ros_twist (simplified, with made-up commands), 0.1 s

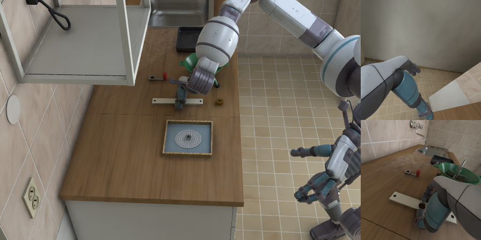R 711 -476 0, 31 -15 -94, -45 -89 -1, 16, tips 25 32 134, 26 81 136, 9 56 79. L 622 199 219, 67 -46 -59, -45 -88 17, 119, tips 21 14 152, 30 -130 154, 6 -130 154. Base. Camera 1248 831 1216, -28 -67 -68, -91 41 -3

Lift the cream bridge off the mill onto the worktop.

right_twist: {linear: {x: -0.001, y: 0.001, z: 0.011}, angular: {x: 0.00, y: 0.00, z: 0.00}}
right_gripper: {position: 0.020}
right_thumb: {thumb_x: 0.000, thumb_y: -0.028, thumb_z: 0.005}
right_index: {index_x: -0.005, index_y: 0.024, index_z: 0.000}
right_middle: {middle_x: 0.000, middle_y: 0.000, middle_z: 0.000}
left_twist: {linear: {x: 0.000, y: 0.000, z: 0.000}, angular: {x: 0.00, y: 0.00, z: 0.00}}
left_gripper: {position: 0.119}
left_thumb: {thumb_x: 0.000, thumb_y: 0.000, thumb_z: 0.000}
left_index: {index_x: 0.000, index_y: 0.000, index_z: 0.000}
left_middle: {middle_x: 0.000, middle_y: 0.000, middle_z: 0.000}
cmd_vel: {linear: {x: 0.000, y: 0.000}, angular: {z: 0.00}}
